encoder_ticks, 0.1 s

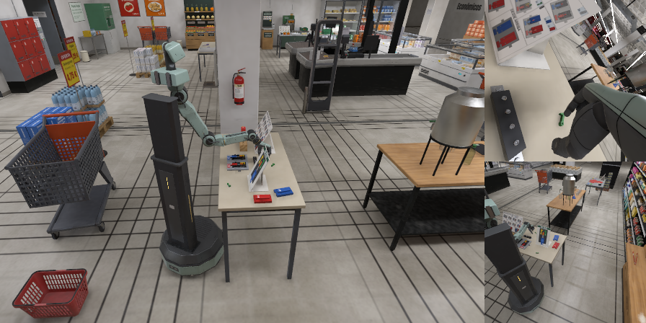R joints 53 21 76 3 -59 -25, 478 -509 944, -13 -18 -98, 84 -54 -2, 33, tips 20 20 149, 20 92 150, 8 52 89, -13 48 80. Torso joints 823. Base. Camera -1421 -1208 2133, 77 37 -52, 43 -90 0
2651,2285,2912,2079,1377,1758,33,20,20,149,20,92,150,8,52,89,-13,48,80,823,0,0,2048

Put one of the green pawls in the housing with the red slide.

2666,2344,2812,2120,1431,1658,33,20,20,149,20,92,150,8,52,90,-13,48,79,823,0,0,2048
